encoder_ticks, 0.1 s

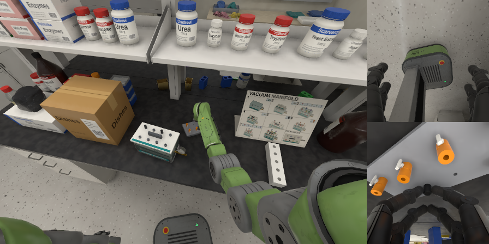R joints -3 20 21 54 145 80 91, 701 -216 942, 47 -17 -87, 33 94 0, 12, tips 18 -14 146, 18 14 146, -18 5 147, -18 -8 147. L joints 84 7 -10 68 147 99 -128, 98 436 694, -7 -28 -96, 97 -26 0, 126, tips 18 74 147, 18 -74 147, -18 -74 147, -18 74 147. Torso joints 844. Base. Head -8 51. Camera 108 -9 1685, 62 -9 -78, -14 -99 0
2018,2272,2289,2668,3703,2955,3087,12,18,-14,146,18,14,146,-18,5,147,-18,-8,147,2999,2128,1935,2827,3724,3175,588,126,18,74,147,18,-74,147,-18,-74,147,-18,74,147,844,0,0,2048,1956,2634

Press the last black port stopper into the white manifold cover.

2018,2267,2300,2676,3698,2972,3077,0,18,-4,142,18,-2,140,-18,-9,139,-18,7,139,2999,2128,1935,2827,3724,3175,588,126,18,74,147,18,-74,147,-18,-74,147,-18,74,147,844,0,0,2048,1956,2634
